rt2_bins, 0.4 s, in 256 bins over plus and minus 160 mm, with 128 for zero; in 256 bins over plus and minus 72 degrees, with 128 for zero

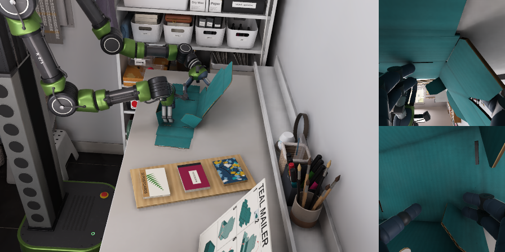R 535 -15 27, 15 24 -96, -12 -96 -26, 59, tips 0 -39 137, 12 38 138, -12 36 138. L 645 138 31, 3 -82 -57, 99 -5 12, 82, tips 0 50 146, 12 -49 146, -12 -49 146. Base. Camera 608 -1318 923, 0 81 -59, 100 3 5

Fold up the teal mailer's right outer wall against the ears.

0 116 104 170 142 124 111 135 128 128 128 128 128 128 128 129 128 128 127 128 128 128 128 83 128 128 128 128 128 128 128 128 128 128 128 128
